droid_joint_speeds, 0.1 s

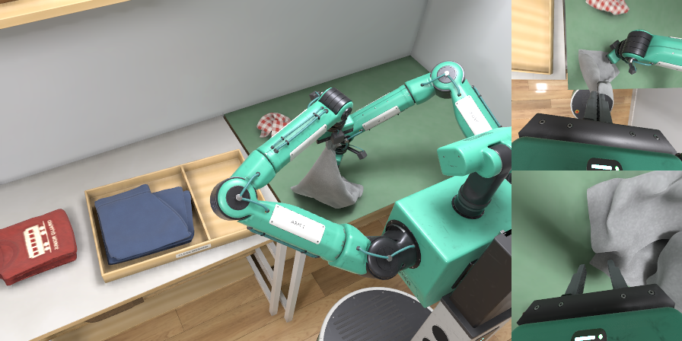R joints 109 7 -127 93 -70 56 33, 560 17 816, 0 0 -100, -66 75 0, 42. L joints 125 51 -89 122 118 -87 68, 437 162 1142, 16 -20 -97, -13 -97 18, 2. Torso joints 549. Base. Camera -319 820 2166, 57 -30 -76, -45 -89 3

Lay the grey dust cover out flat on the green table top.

[-0.03, -0.01, -0.02, -0.02, -0.02, -0.02, 0.01, 0.62, 0.00, 0.00, 0.00, 0.00, 0.00, 0.00, 0.00, 0.98, 0.000, 0.000, 0.000, 0.00]
